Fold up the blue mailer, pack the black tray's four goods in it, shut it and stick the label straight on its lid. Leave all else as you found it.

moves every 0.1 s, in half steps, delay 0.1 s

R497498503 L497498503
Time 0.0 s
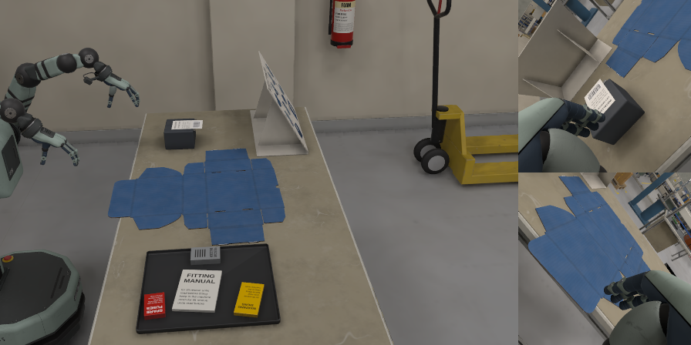C530 R347695617500600501599500510081t513490603i518589604m503590605r489590602e279659655 L374691719501600500401501490081t513510603i518411604m503411605r489410602e285669737

R497496503
R499490502e503494500 L497492500e503494500
R497484500e503486500 L497484500e503486500
R497478500e503478500 L497478503e503480500
R496472502e503474500 L497472503e503474500
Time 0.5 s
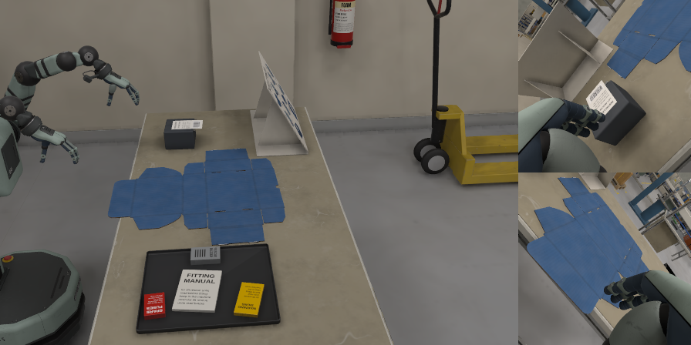C530 R347693617499600501599500510081t513490603i518589604m503590605r489590602e279657654 L374689718501600500400501490081t513510603i518411604m503411605r489410602e285668737

R497464503e503466500 L497466503e503468500
R499458502e501462498 L496460502e503464500
R499452502e501460496 L496454502e505464497
R496448502e498458493 L499446502e506466492
R496450502e499458494 L499450502e504464495
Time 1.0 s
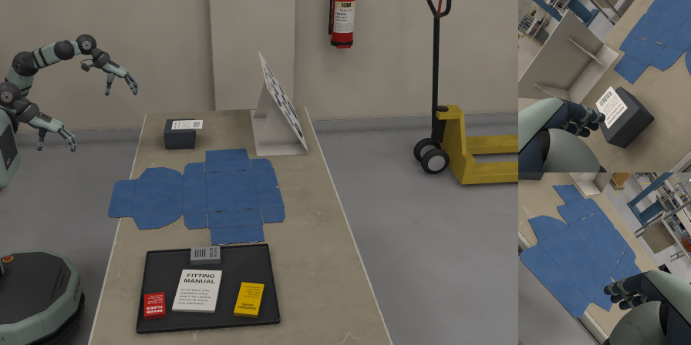C530 R347681617499600501599500510081t513490603i518589604m503590605r489590602e279647654 L374678719501600500401501490081t513510603i518411604m503411605r489410602e286659737

R499458502e503460500 L496458502e503462500
R499458502e503460500 L496460502e503462500
R497456503e503460500 L497458503e503462500
R497456503e501460498 L497458503e503462500
R497460503e503460500 L496460502e503462500
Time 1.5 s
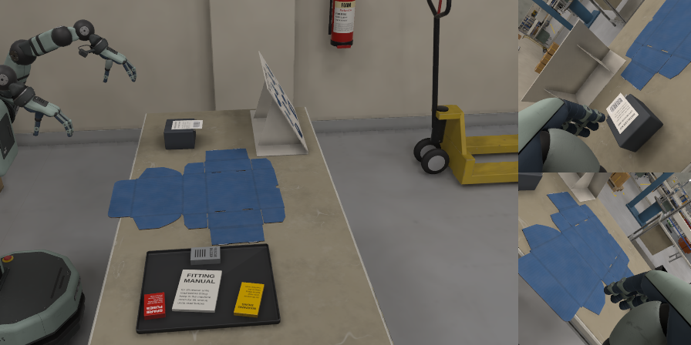C530 R347669617499600501599500510081t513490603i518589604m503590605r489590602e278636653 L374666719501600500400501490081t513510603i518411604m503411605r489410602e286647736

R497458500e503460500 L496460502e503462500
R499456502e503460500 L497456503e503462500
R497458503e503460500 L499458502e503462500
R497460503e503460503 L496462502e503462500
R496458502e503460500 L496458502e503462500
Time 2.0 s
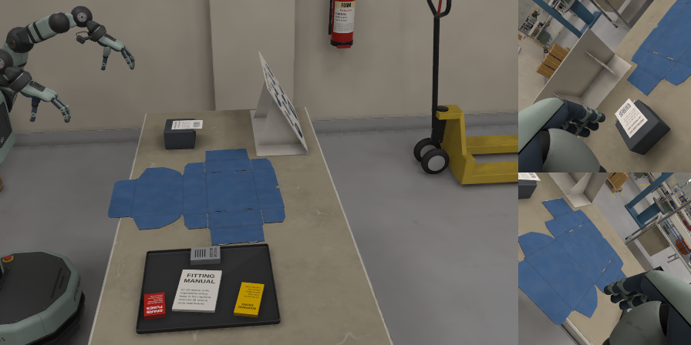C530 R347658617499600501599500510081t513490603i518589604m503590605r489590602e278625653 L374655718501600500401501490081t513510603i518411604m503411605r489410602e286636736

R496458502e501460498 L497456503e503462500
R499458502e501460498 L497460503e503462500
R499460502e503460500 L496462502e503460500
R497456503e503460500 L496458502e503462500
R497456503e503460500 L497456503e504462498
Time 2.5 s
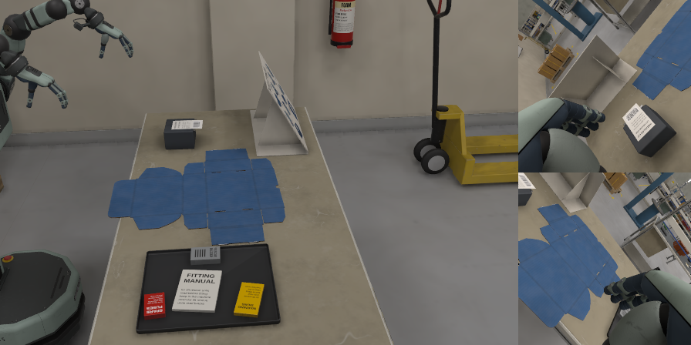C530 R347647617499600501599500510081t513490603i518589604m503590605r489590602e278613653 L374644718501600500401501490081t513510603i518411604m503411605r489410602e286625736

R496456502e501460498 L497456503e504462498
R496458502e503460500 L496460502e503462500
R497460503e504460501 L496460502e503462500
R497458503e503460500 L497458503e503462500
R497458503e503460500 L497460503e503462500
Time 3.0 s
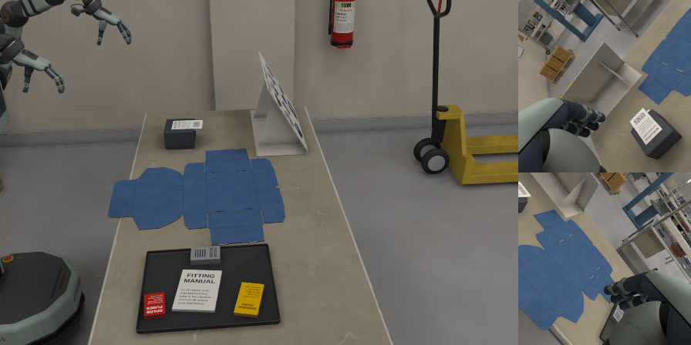C530 R347636617499600501599500510081t513490603i518589604m503590605r489590602e278602653 L374632718501600500401501490081t513510603i518411604m503411605r489410602e286613736

R496458502e503460500 L496460502e503462500
R497458500e503460500 L496458502e503462500
R499458502e503460500 L497458503e503462500
R497456503e501460498 L497456503e504462498
R497458503e503460500 L496458502e503462500
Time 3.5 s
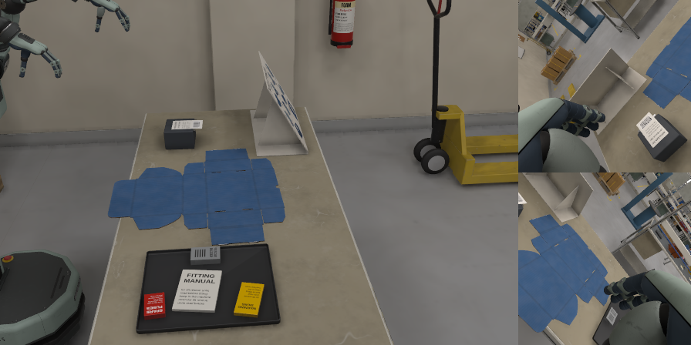C530 R348624617499600501599500510081t513490603i518589604m503590605r489590602e278591653 L374621718501600500401501490081t513510603i518411604m503411605r489410602e286602736

R496458502e503460500 L496460502e503462500
R496458502e503460500 L497460503e504462501
R497456503e503460500 L497456503e504462498
R497458503e503460500 L496458502e503462500
R497458503e503460500 L495460503e503462500
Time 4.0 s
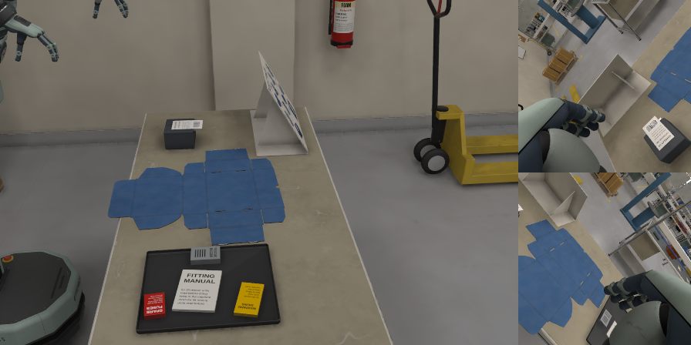C530 R348613617500600501599500510081t513490603i518589604m503590605r489590602e278579653 L374609718501600500401501490081t513510603i518411604m503411605r489410602e286591736

R496460502e504460501 L496462505e503460503
R496466502e506460505 L497466503e502458504
R497472503e506466505 L496474502e502464504
R497480503e504478501 L496482502e503478503
R496488502e503490500 L497488503e503490500
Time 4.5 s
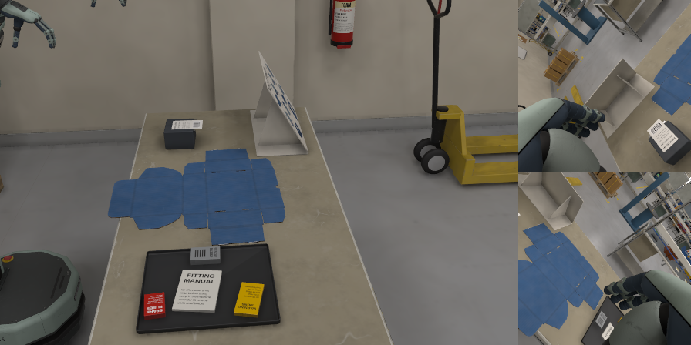C530 R347604617499600501599500510081t513490603i518589604m503590605r489590602e279568654 L374601718501600500401501490081t513510603i518411604m503411605r489410602e285579737

R496492502 L497492503e504498498
Le504502498
hold
R497498503
L495498503
hold
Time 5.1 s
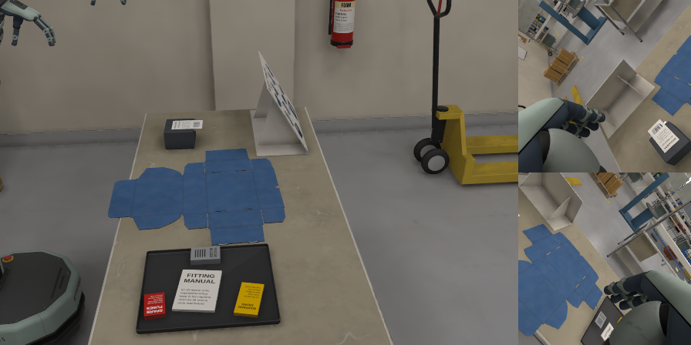C530 R347603617499600501599500510081t513490603i518589604m503590605r489590602e279567655 L374600718501600500400501490081t513510603i518411604m503411605r489410602e285577737

B501495500
B504486499
B507477498
B509468497
B511460497
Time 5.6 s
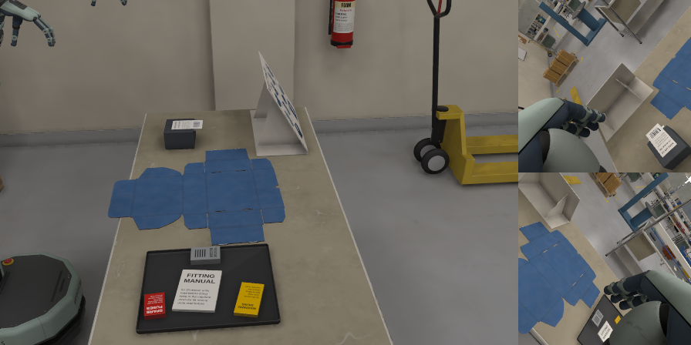C530 R349603611500600500599500510081t513490603i518589604m503590605r489590602e281567649 L376599713501600499400501490081t513510603i518411604m503411605r489410602e288577732

B512454497
B513450497
B515446496
B515445496
B515446496
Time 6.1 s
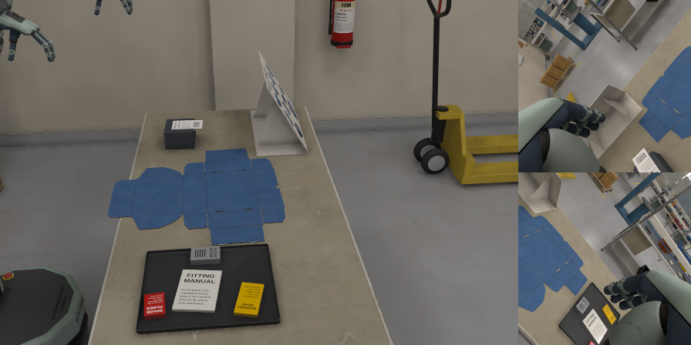C530 R358603582500600501600500509081t513490603i518589604m503590605r489590602e290567624 L386599683501600500400501492081t513510603i518411604m503411605r489410602e297577706

B514447496
B513451496
B512456497
B510463497
B508471498
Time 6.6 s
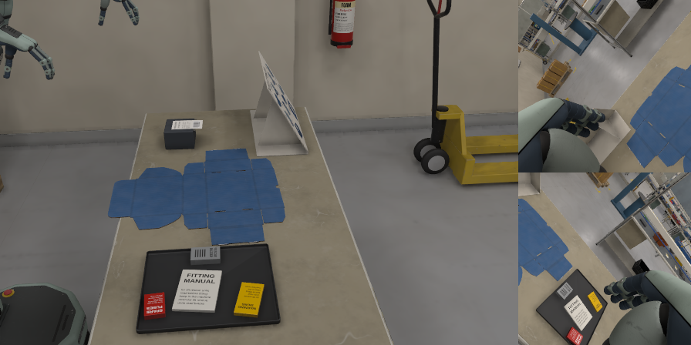C530 R367603553499600501600500507081t513490603i518589604m503590605r489590602e299567596 L397600654501600500400501493081t513510603i518411604m503411605r489410602e308577679

B506480499
B503490499
hold
hold
hold
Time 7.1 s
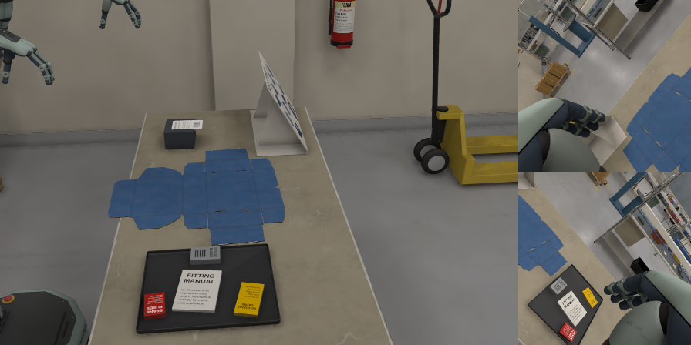C530 R369603546499600501600501507081t513490603i518589604m503590605r489590602e301567587 L399599647501600500400501494081t513510603i518411604m503411605r489410602e311577670

hold
hold
hold
hold
hold
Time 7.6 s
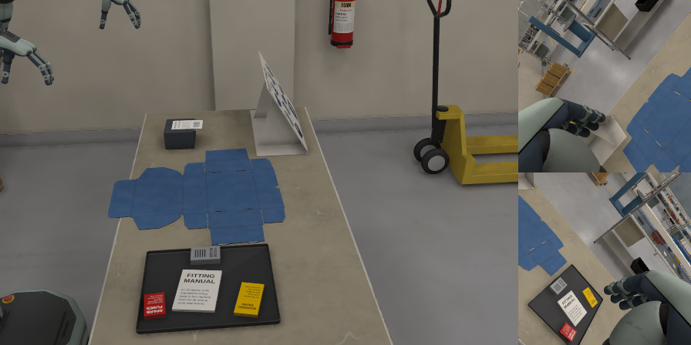C530 R369603546499600501600501507081t513490603i518589604m503590605r489590602e302567586 L399600646501600500400501494081t513510603i518411604m503411605r489410602e311577669

hold
hold
R496524515504496493500t500503501i500497501m500497500r500497500e494500516 L488530505498504493500t500497501i500503501m500503500r500504500
R495552525507490485500t500507501i500493501m500493500r500493500e490500531 L479558503496508486500t500494501i500507501m500507500r500507500
R492562535507488482500t500510501i500490501m500490500r500490500 L469562506495510481500t500490501i500510501m500510500r500510500e493478613
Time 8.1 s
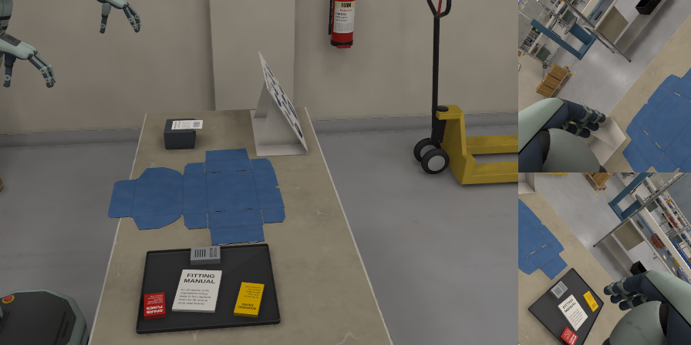C530 R369607548503600503600497509081t513491604i518587605m503588605r490588602e301567588 L398604647504600499400504495081t513509604i518413605m503412605r490412602e310575673

R488570542509486479500t500511500i500490500m500489500r500490500 L465572510493512476500t500489500i500510500m500511500r500510500e511500623
R492582545512484476500t500510500i500490500m500489500r500490500e498502509 L465584510492514475500t500489500i500510500m500511500r500510500e519518622
R493590546513484475500t500510500i500490500m500489500r500489500e496498489 L464592506492516472500t500489500i500510500m500511500r500511500e516526604
R492596545513482475500t500511500i500490500m500489500r500489500 L462598502493518471500t500489500i500510500m500511500r500511500e511528584
R492600545513482475500t500502500i500501500m500499500r500494500 L457604501493518471500t500498500i500500499m500501500r500506500e515530567
